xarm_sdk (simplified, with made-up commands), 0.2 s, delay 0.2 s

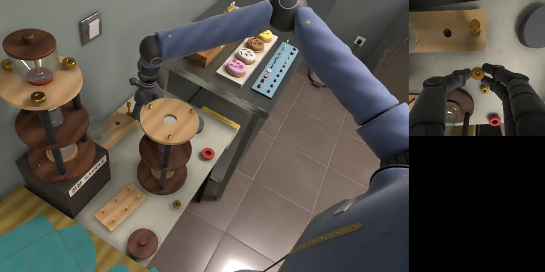R 902 -90 840, 1 1 -100, 3 -100 -1, 19, tips 0 -22 176, 15 20 178, -15 20 178. Camera 298 517 1816, 29 -56 -77, -75 -64 18
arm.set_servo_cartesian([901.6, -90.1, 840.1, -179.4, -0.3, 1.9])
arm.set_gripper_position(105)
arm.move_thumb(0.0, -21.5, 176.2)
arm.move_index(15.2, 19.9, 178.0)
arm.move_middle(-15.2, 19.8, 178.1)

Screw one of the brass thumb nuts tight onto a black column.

arm.set_servo_cartesian([879.9, -79.3, 938.0, -179.1, 0.2, 6.9])
arm.set_gripper_position(24)
arm.move_thumb(0.0, -14.8, 174.0)
arm.move_index(15.2, 14.7, 176.8)
arm.move_middle(-15.2, 14.5, 176.8)
